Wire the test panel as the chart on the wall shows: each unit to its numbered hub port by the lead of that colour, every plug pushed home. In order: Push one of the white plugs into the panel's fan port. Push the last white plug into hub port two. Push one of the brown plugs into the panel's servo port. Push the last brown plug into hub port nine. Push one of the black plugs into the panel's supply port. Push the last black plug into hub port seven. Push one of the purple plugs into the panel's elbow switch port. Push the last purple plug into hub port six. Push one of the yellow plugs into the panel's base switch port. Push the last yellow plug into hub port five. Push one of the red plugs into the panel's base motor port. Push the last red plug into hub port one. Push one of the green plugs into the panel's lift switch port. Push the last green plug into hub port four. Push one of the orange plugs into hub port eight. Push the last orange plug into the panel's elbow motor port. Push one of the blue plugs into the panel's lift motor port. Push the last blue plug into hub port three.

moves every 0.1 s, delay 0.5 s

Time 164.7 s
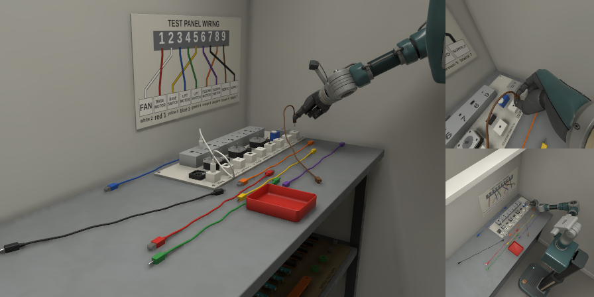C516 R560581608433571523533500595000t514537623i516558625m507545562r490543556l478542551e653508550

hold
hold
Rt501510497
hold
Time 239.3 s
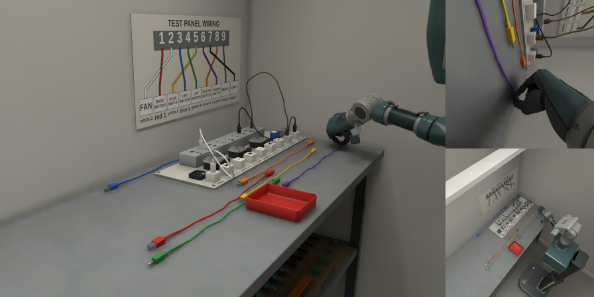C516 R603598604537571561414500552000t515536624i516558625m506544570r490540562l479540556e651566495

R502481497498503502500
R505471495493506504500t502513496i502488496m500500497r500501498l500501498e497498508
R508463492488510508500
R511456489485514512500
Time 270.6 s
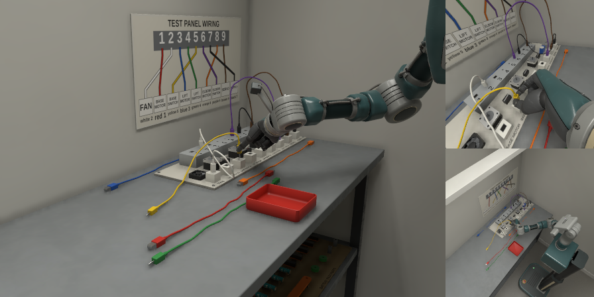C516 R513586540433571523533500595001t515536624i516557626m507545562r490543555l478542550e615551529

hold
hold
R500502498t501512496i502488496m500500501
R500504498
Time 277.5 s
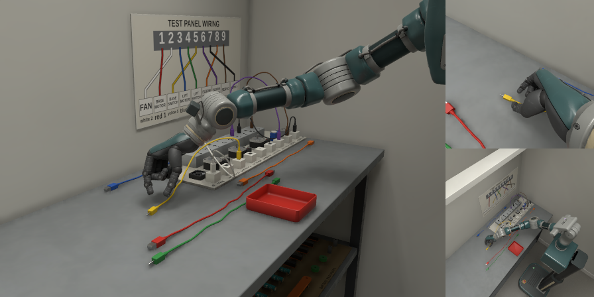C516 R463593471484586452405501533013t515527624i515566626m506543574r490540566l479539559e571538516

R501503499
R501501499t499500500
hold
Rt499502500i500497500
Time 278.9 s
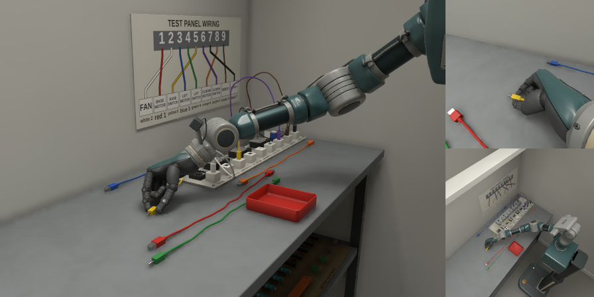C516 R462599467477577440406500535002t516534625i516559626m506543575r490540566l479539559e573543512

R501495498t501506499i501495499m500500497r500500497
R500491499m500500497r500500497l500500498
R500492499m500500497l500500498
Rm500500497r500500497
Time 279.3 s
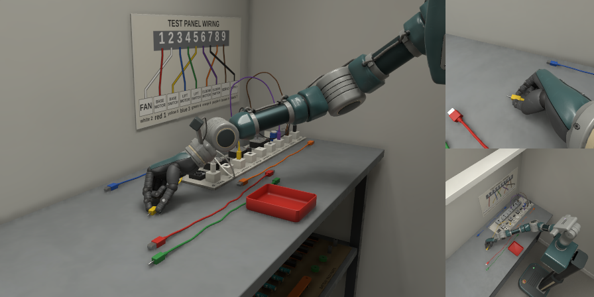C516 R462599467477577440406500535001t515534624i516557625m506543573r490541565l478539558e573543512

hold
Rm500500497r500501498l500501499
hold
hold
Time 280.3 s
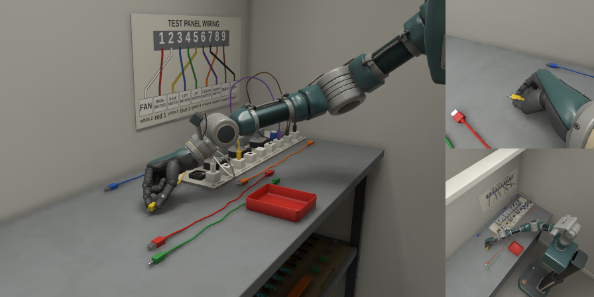C516 R462596467477577440406500535001t515535625i516558626m507544566r490541559l478540554e573542513

R522445522521492494500t503523491i504477490e498457528
R523445523522491494500t503525490i505474488e498454525
R524449528523491494500t503528488i505472486
R525455534523491494500r500501499
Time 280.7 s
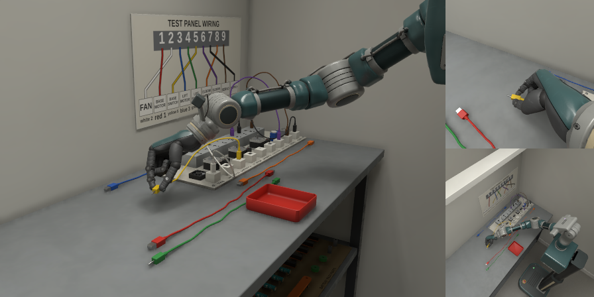C516 R466583472483584449405500531001t516535624i516557626m507545564r490542557l478541552e574533523

R525463542524491495500l500500499
R525472548524491497500t504528488m500500499
R524482552523491498500
R524489554523492498500e527481519
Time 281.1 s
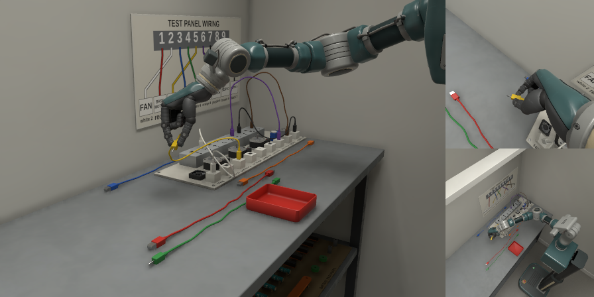C516 R476559483494597477402499519000t516536624i516556626m507545563r490543557l478541552e574515535

R524495555523492499500t504525490i503475489e530483518
R523501555523492500500t504521492i503478491
R524509555523492500500t504519493i502480492
R523517554523492501500t503513496i502486495
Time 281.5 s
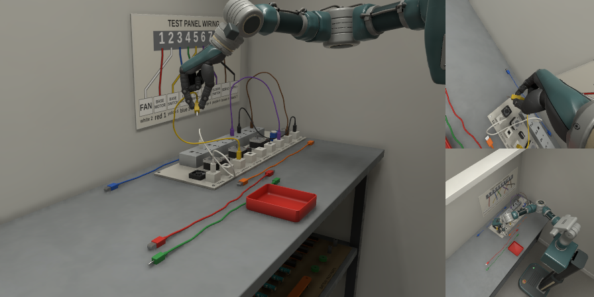C516 R487545504500599512400499506000t515536624i517556626m507545563r490544556l478541551e582502544

R521525551522492502500
R519532550520493502500e532511506
R513536549516494503500t502515495i502485494e525512503
R507538549511495503500
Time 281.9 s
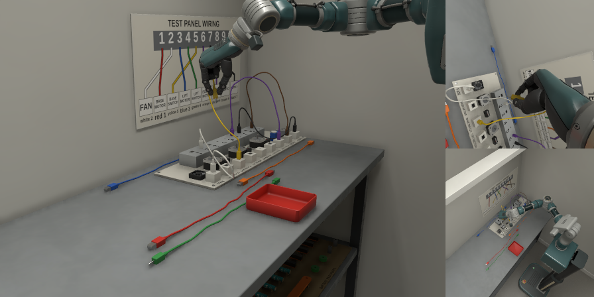C516 R497544531497589545400499494000t515536624i516557626m507545562r490544556l478541551e597498552

R500539547506497501500
R495539544503499500500t502518494i503482493
R493535536t502521492i503479491
R494529527t502523491i504477490
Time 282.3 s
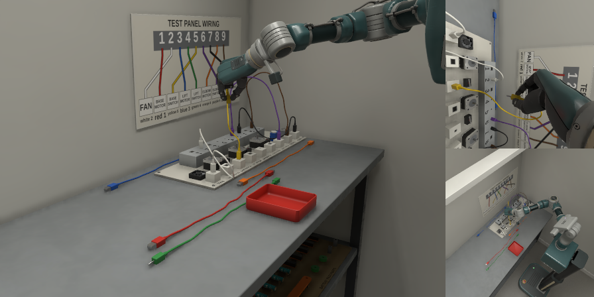C516 R505555555488571570401500483001t517535625i517557626m507545562r490544556l478541551e611502555

R496521517500500501500t503525489i502474487
R498515508t506527488i499471485
R500508503t507524490i503475488
Rt505517494i503484493
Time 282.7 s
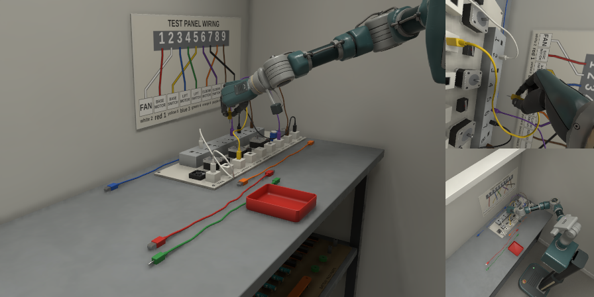C516 R504572576485564575402501479000t517535625i517557626m507545562r490544556l478541551e611510553

Rt503513495i502487495
Rt501513496
hold
hold
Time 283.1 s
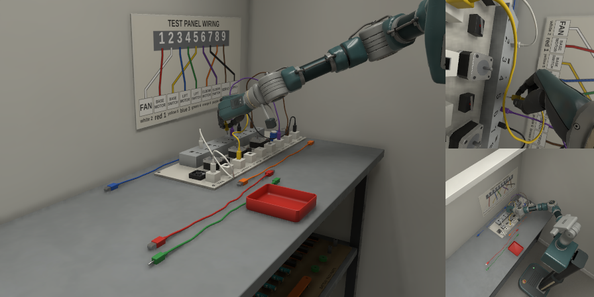C516 R503581583485564575402501479000t516536624i516556626m507545562r490544556l478541551e609514551

R500499498
hold
R499499498
R497500498500500499500
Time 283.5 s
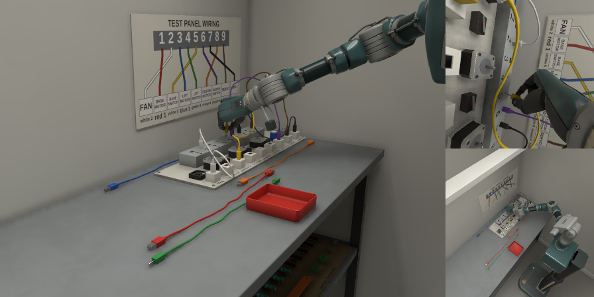C516 R503581584484564575402500479001t518535624i516557626m507545562r490544556l478541551e609514551

R496500499500500498500
hold
R500499499
Rt499514495
hold
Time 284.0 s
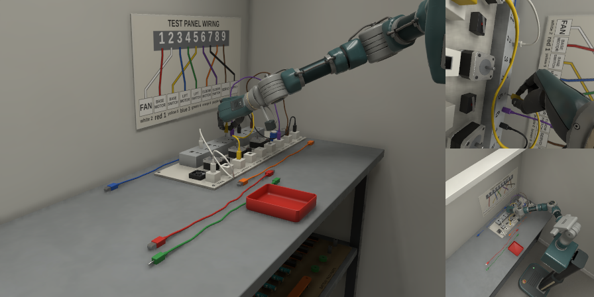C516 R502582583484564575402500479001t518535625i516557626m507545562r490544556l478541551e608514551

hold
hold
hold
R500502499501500498500
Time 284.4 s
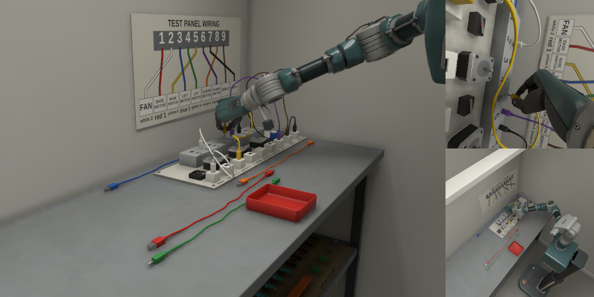C516 R501582583485565575402502479001t518535625i516557626m507545562r490544556l478541551e607513551

R500504499502501497500e491497499
R500506499501501498500e492500498
R500507498500500499500
R501505498
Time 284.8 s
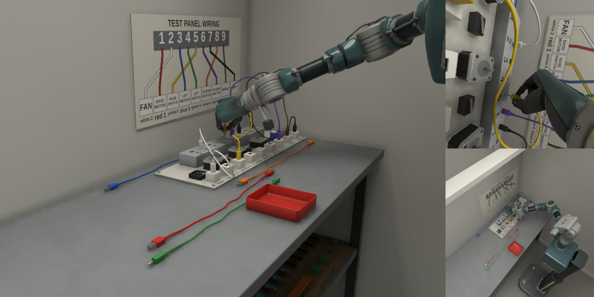C516 R501582583485565575402502479001t517535624i516557626m507545562r490544556l478541551e607513551

Rt501515495i503484494
Rt502518494i503482493
Rt502520492i504479491
Rt503523491i505477490
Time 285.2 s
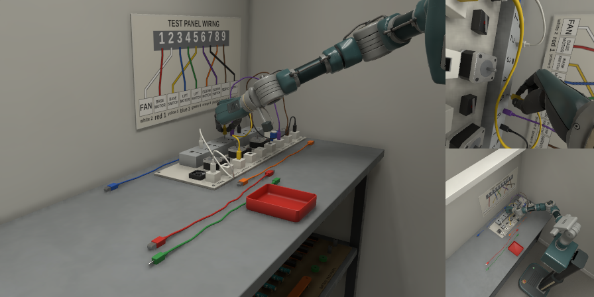C516 R501584584488564576402505480000t516535624i516557626m507545562r490544556l478541551e604513550

R501502499
R501504499t503522491i504477490
R501505499t503521492i504478491
R501505499t503520493i504479492
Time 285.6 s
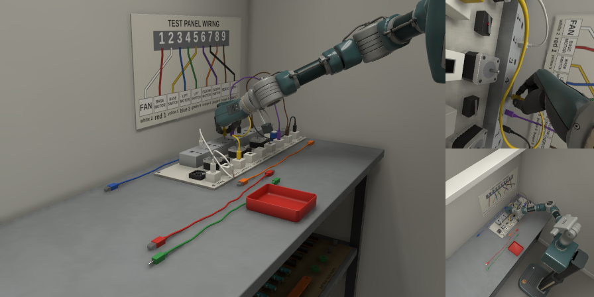C516 R501585583488564576402505480000t515535624i516557626m507545562r490544556l478541551e604514550

Rt504518493i503480491
Ri503480492
Rt505518494
Ri502481492
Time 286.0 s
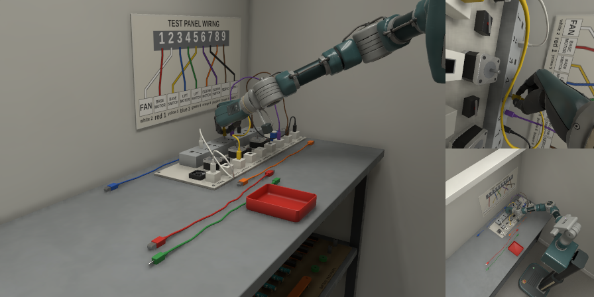C516 R501585583488564576402505480000t515536624i516557626m507545562r490544556l478541551e604514550

hold
Rt505519493i503480491
R503507500500500501500t504520492i502479490
R503509500499500503500t505521492
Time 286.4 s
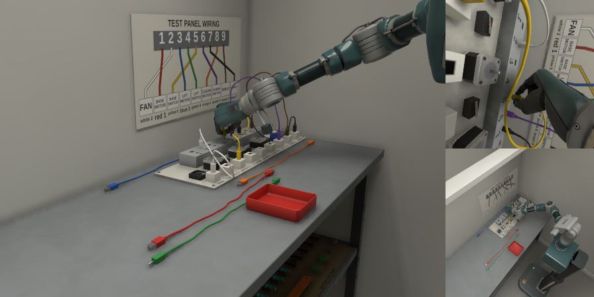C516 R501585583488564576402505480000t515536624i517557626m507545562r490544556l478541551e604514550

R504510499499500504500
R504510500499500503500
R504510500499500502500
R503509500t510521492i500479491
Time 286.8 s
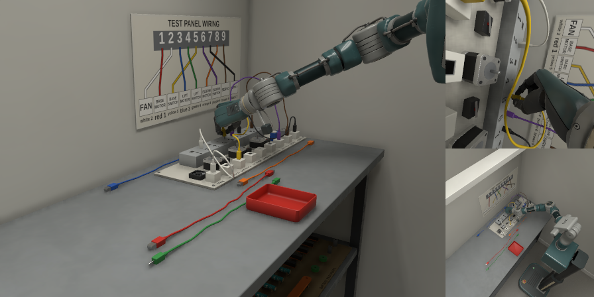C516 R501585583487564576402505480000t515536624i518556626m507545562r490544556l478541551e604515550

R503510500
hold
Rt512521492i502480491
hold
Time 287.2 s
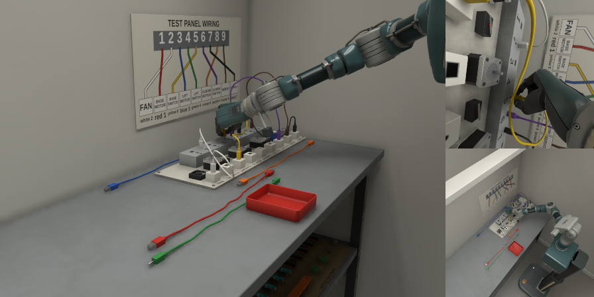C516 R501586583483564575402498480000t512536624i520556625m507545562r490544556l478541551e606518549

hold
Rt513522491i504481492
hold
hold
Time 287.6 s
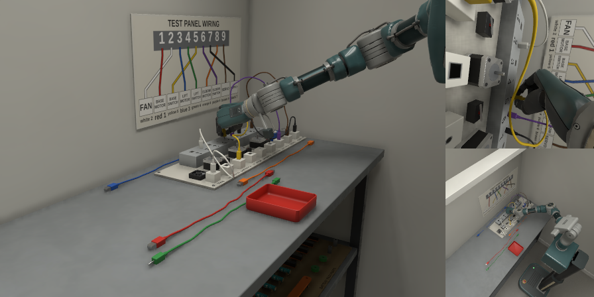C516 R501586583483563575402497480000t511536624i517556626m507545562r490544556l478541551e606518549

R502507501498500500500
R502507501497500501500
R501507501497500498500
R500508501499500494500t509522492i502479491
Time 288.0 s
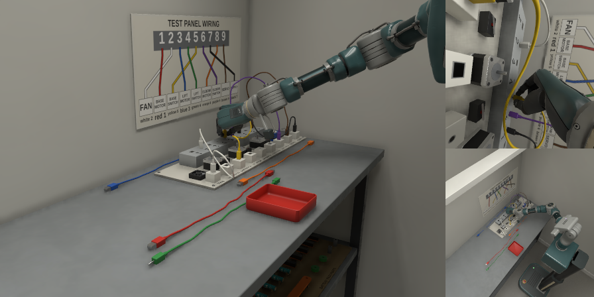C516 R501587583483564575402498480000t514535624i517556625m507545562r490544556l478541551e606518549

R500509499502500495500
R501510498506500499500i503480492
R503510499505500503500i503482493
R504509499501500506500
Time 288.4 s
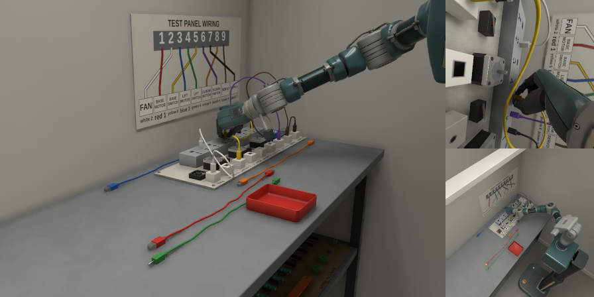C516 R502588584483565574402497480000t516536624i518556626m507545562r490544556l478541551e606518549

R504509501497500505500t501522492i504480491
R503508502493500501500
R502509502495500498500
R500509501500500496500
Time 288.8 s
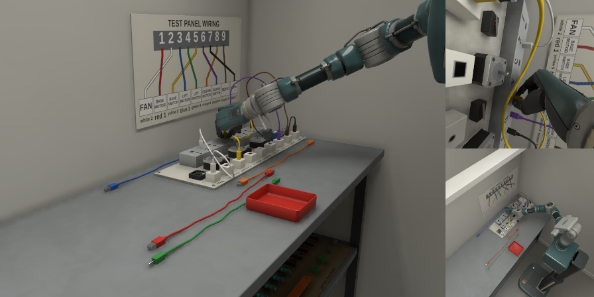C516 R501588583485562577402501480001t516534624i516555625m507545562r490544556l478541551e606519549

R500509501502500496500
R501509501
hold
hold
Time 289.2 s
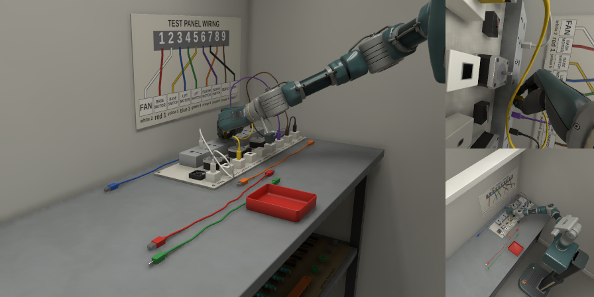C516 R502589583481565574402494480000t513535624i516556626m507545562r490544556l478541551e607520549

R501505501t503514496i503486495
R501500501t501503499i501497499
R501498501t500499500i500501500
R502497501t499499500i499501500
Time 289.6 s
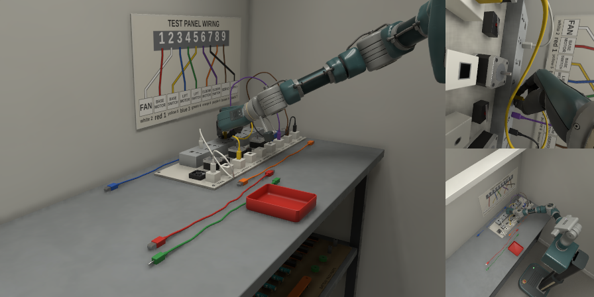C516 R502589583483564575402498480000t513535624i516556625m507545562r490544556l478541551e606519549

Rt499498500i499502500
Rt499498500i499502500
Rt500494500i499507499m500500502r500499502l500499501
Rt501496500i499507499m500499507r500498506l501498505
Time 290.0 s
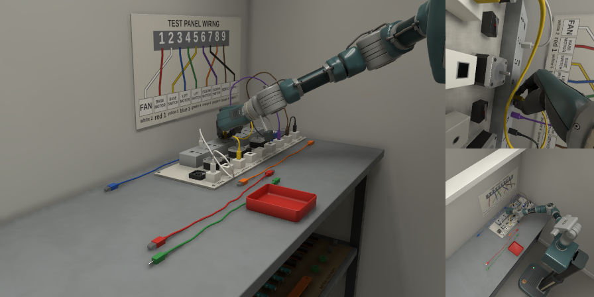C516 R501588583483565575402498480002t514534624i517557626m507545562r490544556l478541551e606518549

Rm500499505r500498504l501499504
R500498497i500502500m500498505r500498506l501498504
R501492490t501497500i500503500m500500505r500499505l501500504
R504484481r500499505
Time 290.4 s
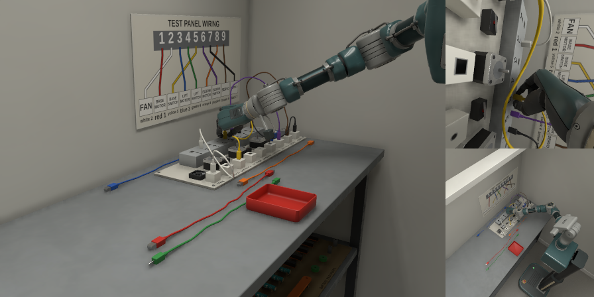C516 R502588584484564575402499480007t513531624i515561626m507545563r490543556l478541551e607518550

R506476470m499501504r500500502l500501503
R508469463500501499500r500500501l500500502
R512464456499503499500m500500502
R518463452497506499500e508485506
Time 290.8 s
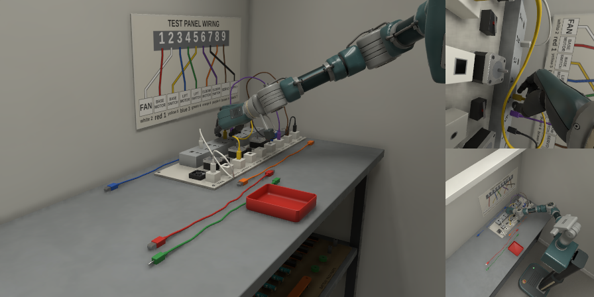C516 R502586582484564575402499480012t514528624i515566625m507543570r490540563l479539556e608517550

R524464452495509499500m500500501
R529467452493513498500
R535472454491517499500
R537479454489520499500e496499500
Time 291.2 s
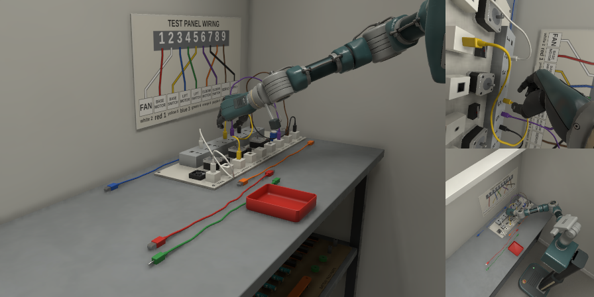C516 R506574567485565575402499481016t515526624i515569625m506543573r490540565l479539559e613512553

R533496456488523500500e486507496
R524514460487525501500e481518492
R512536470487524502500e481528488
R501550479489521503500e483533485
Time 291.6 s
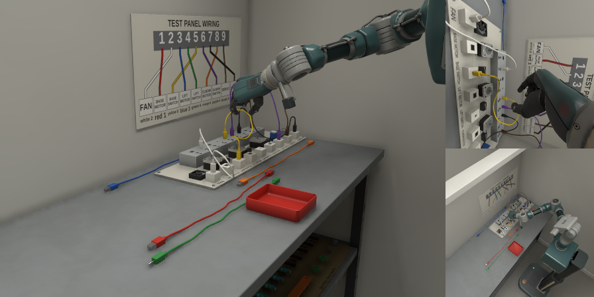C516 R519560547498572569400499499016t515525624i515569625m506543574r490540566l479539559e615509554

R496551486492517503500e487530485
R496542491494513503500e491524487
R499529494496509503500e497517491
R500518497497506502500e500510495
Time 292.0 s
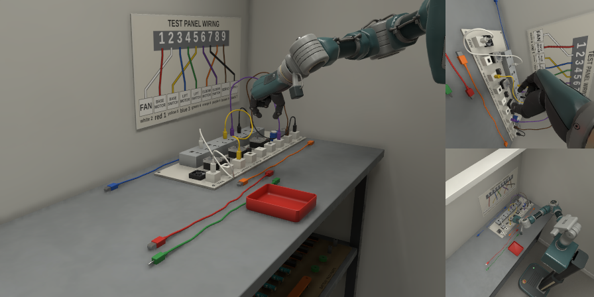C516 R530566530517585551406499533016t515525624i515569625m506543574r490540566l479539559e609516551

R500509499499503501500
hold
hold
hold
